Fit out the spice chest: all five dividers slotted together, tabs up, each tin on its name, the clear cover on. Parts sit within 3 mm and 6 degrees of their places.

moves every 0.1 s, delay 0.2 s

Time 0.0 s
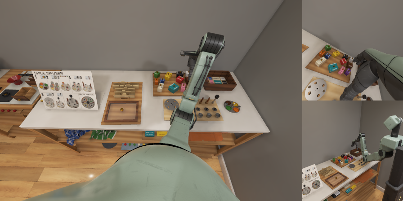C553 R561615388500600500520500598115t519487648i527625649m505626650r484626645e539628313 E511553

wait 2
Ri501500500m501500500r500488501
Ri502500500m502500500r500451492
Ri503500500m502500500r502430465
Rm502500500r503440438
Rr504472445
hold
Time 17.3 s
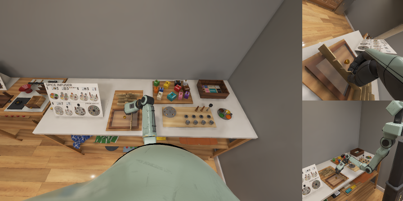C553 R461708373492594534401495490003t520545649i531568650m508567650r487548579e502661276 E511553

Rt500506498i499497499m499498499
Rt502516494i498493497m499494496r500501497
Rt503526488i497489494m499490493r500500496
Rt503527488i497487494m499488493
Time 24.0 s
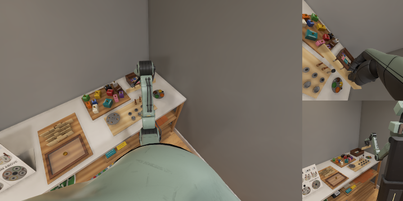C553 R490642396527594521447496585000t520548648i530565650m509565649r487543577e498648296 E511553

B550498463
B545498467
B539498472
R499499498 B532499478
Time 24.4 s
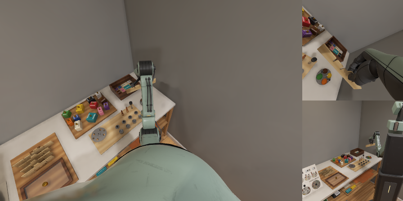C553 R490643396527594521447496585000t520548648i530565650m509565649r487543577e498648297 E511553

B524499484
R498499498501500500500 B516499488
B508499494
R499498498 B502499501
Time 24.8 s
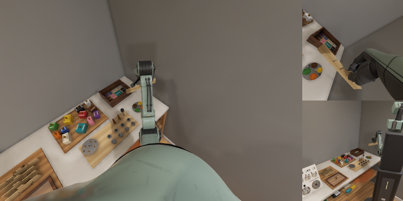C553 R490643395527594521447496585000t520548648i530565650m509565649r487543577e499649299 E511553

R499498498 B500499508
B500499516
B500499523
R499501501 B500499530
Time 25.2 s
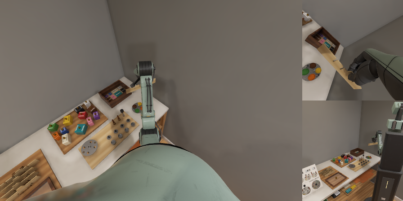C553 R490642396527594522447495585000t520548648i530565650m509565649r487543577e499649300 E511553

R499500500 B500499537
B500499544
R499499499 B500499549
B500499554
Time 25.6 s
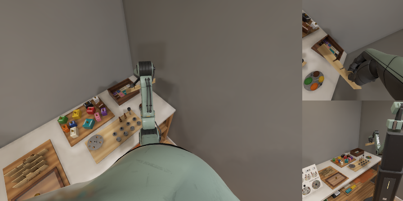C553 R490642396527594522447496585000t520548648i530565650m509565649r487543577e501649299 E511553

B500499558
B500499561
R499500500 B501499563
B501499565
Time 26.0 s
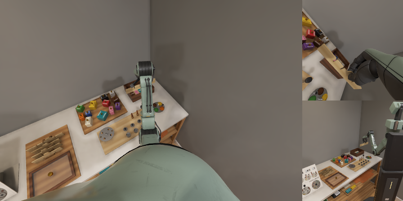C553 R489643396527594522447496585000t520548648i530565650m509565649r487543577e501649299 E511553

B500499567
B500499567
R500499499 B501499564
B501499562
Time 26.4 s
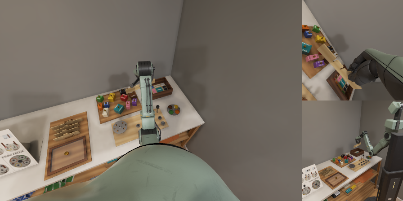C553 R489643396527594522447496585000t520548648i530565650m509565649r487543577e499649299 E511553

B500499560
B500499556
B501499550
B501499545
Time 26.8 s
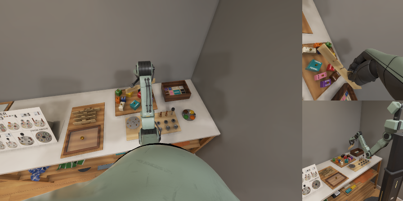C553 R489642396527594522447496585000t520548648i530565650m509565649r487543577e499649299 E511553

B501499541
R502500500 B501499534
B501499527
B500499519
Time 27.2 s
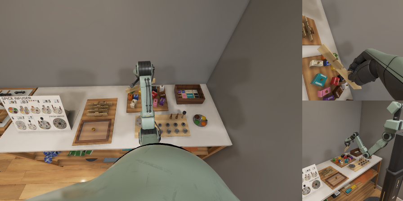C553 R490642396527594522447496585000t520548648i530565650m509565649r487543577e499649299 E511553

B500499511
R501500500
hold
hold
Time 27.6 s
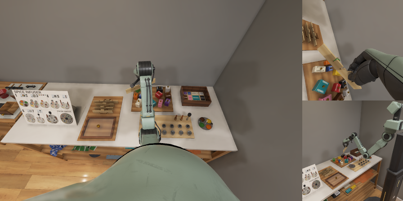C553 R490642396527594522447496585000t520548648i530565650m509565649r487543577e499649299 E511553

hold
hold
R502499500 B500500500
R513497504500501500500
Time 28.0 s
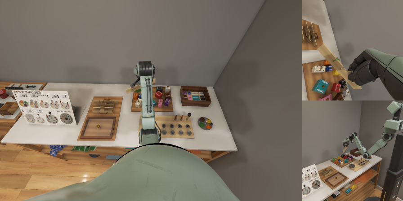C553 R490643396527594522447496585000t520548648i530565650m509565649r487543577e499649299 E511553

R526495508500502500500
R540493512500504500500
R550492515500505500500
R554490517500506500500
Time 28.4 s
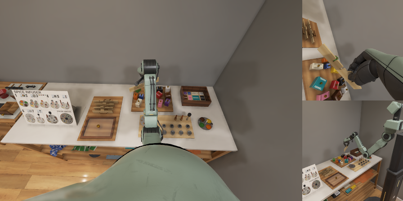C553 R501641399528594521450496586000t520548648i530565650m509565649r487543577e504647302 E511553

R555490517500507500500
R556489517501508500500
R556489517501508500500
R555489517500508500500
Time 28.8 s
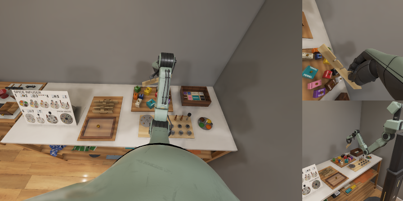C553 R528636407530594517461495592000t520548648i530565650m509565649r487543577e515641308 E511553

R555489518500509500500
R555490518501509499500
R556490517501509499500
R556489517501509499500
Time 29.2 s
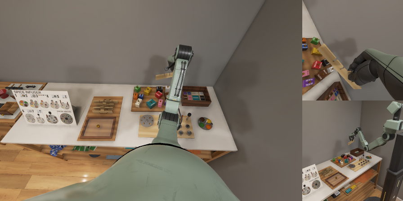C553 R550632414531594514471496596000t520548648i530565650m509565649r487543577e526632315 E511553

R555489517501509500500
R555489517501509500500
R555489518501508499500
R553490517501507499500
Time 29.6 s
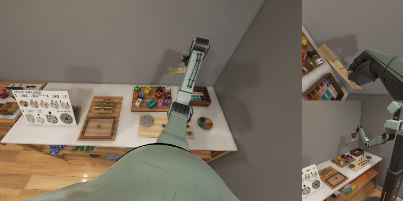C553 R575627421532594509485496599000t520548648i530565650m509565649r487543577e538619320 E511553

R551490516501506499500
R544491514501505499500
R536492512501504499500
R532494511501503499500
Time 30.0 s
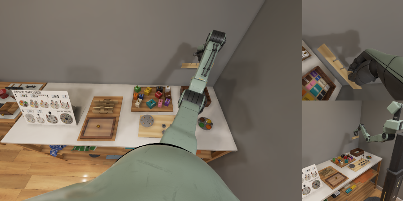C553 R598623428533594506494496600000t520548648i530565650m509565649r487543577e548602325 E511553

R528494510
R524495509501501499500
R515496506
R505498503
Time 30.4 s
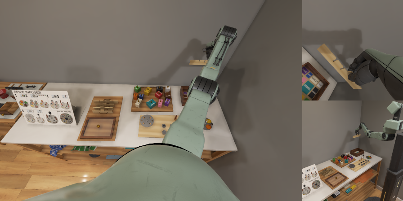C553 R612621432534594505498496600000t520548648i530565650m509565649r487543577e554585327 E511553

R499500501501500500500
hold
hold
R500501500
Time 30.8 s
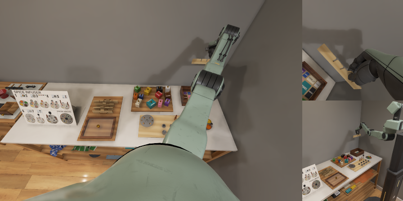C553 R612620433534594505498495600000t520548648i530565650m509565649r487543577e555583327 E511553

R500504500e500503500
R500509500e500508501
R500513500e500513501
R500517501e500517500
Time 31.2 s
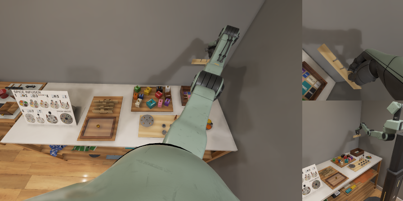C553 R612621433534594505498495600000t520548648i530565650m509565649r487543577e555583327 E511553

R500520501e500520500
R500524500e500523500
R500526500e499525500
R499525500e500524500
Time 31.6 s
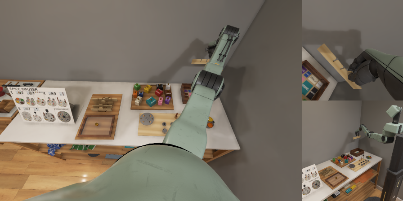C553 R612621433534594505498495600000t520548648i530565650m509565649r487543577e555582327 E511553

R499522500e500522500
R500518500e500519500
R500518499e500519500
R500517499e500518501
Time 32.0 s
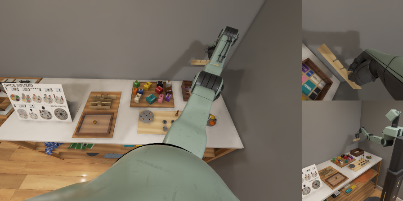C553 R612622433534594505498495600000t520548648i530565650m509565649r487543577e555584327 E511553

R500518500e500518500
R500519500e500518500
R500517500e500517500
R500515500e500516500
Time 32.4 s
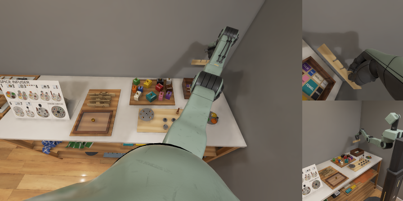C553 R612623433534594505498495600000t520548648i530565650m509565649r487543577e555584327 E511553

R500516500e500517500
R500519500e500519500
R500520500e500520500
R500519500e500519500
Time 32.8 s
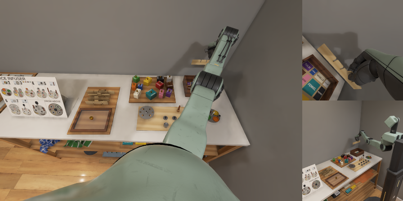C553 R612622433534594505498495600000t520548648i530565650m509565649r487543577e555584327 E511553

R500517500e500518500
R500518500e500519500
R499520500e500521500
R500521500e500521500
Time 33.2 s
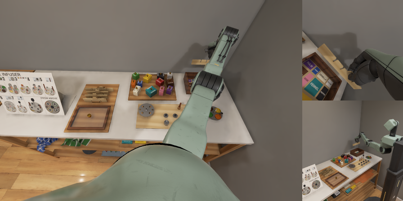C553 R612622433534594505498495600000t520548648i530565650m509565649r487543577e555583327 E511553

R500521500e500521500
R500521499e500521500
R500518499e500518500
R500514500e500515500
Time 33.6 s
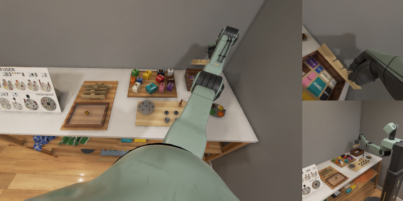C553 R612623433534594505498495600000t520548648i530565650m509565649r487543577e555583327 E511553

R500516500e500517501
R499519500e500520500
R500519500e500519500
R500516500e500517500
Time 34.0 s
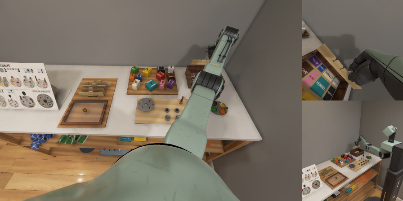C553 R612622433534594505498495600000t520548648i530565650m509565649r487543577e555584327 E511553

R500513500e500515501
R500509500e500511501
R500505500e500506500
hold
